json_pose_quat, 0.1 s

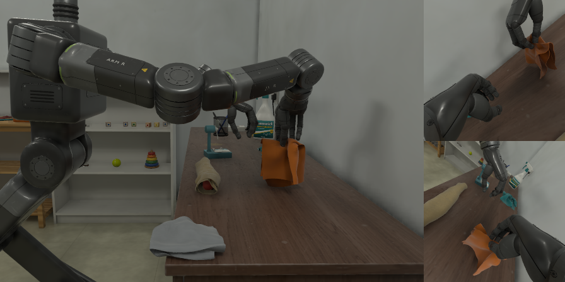R 605 -91 937, 0 2 -100, 4 100 2, 1, tips 16 41 123, 21 57 125, 4 58 125, -12 53 122, -28 54 109. L 524 91 928, 17 -1 -99, -98 7 -17, 18, tips 15 -30 125, 21 -64 126, 4 -63 126, -12 -63 122, -27 -66 109. Base. Camera 375 -996 1108, 4 98 -18, 100 -4 1
{"right": {"position": [0.605, -0.091, 0.937], "rotation": [0.002, -0.019, -1.000, -0.008], "gripper": 0.001, "thumb": [0.016, 0.041, 0.123], "index": [0.021, 0.057, 0.125], "middle": [0.004, 0.058, 0.125], "ring": [-0.012, 0.053, 0.122], "little": [-0.028, 0.054, 0.109]}, "left": {"position": [0.524, 0.091, 0.928], "rotation": [0.057, -0.678, 0.730, -0.062], "gripper": 0.018, "thumb": [0.015, -0.030, 0.125], "index": [0.021, -0.064, 0.126], "middle": [0.004, -0.063, 0.126], "ring": [-0.012, -0.063, 0.122], "little": [-0.027, -0.066, 0.109]}, "base": [0.000, 0.000, 0.000]}

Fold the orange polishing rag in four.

{"right": {"position": [0.605, -0.095, 0.938], "rotation": [0.000, -0.032, -0.999, -0.016], "gripper": 0.000, "thumb": [0.017, 0.056, 0.117], "index": [0.020, 0.047, 0.121], "middle": [0.004, 0.053, 0.123], "ring": [-0.012, 0.053, 0.121]}, "left": {"position": [0.524, 0.092, 0.928], "thumb": [0.015, -0.031, 0.124], "ring": [-0.012, -0.064, 0.122], "little": [-0.028, -0.065, 0.109]}}
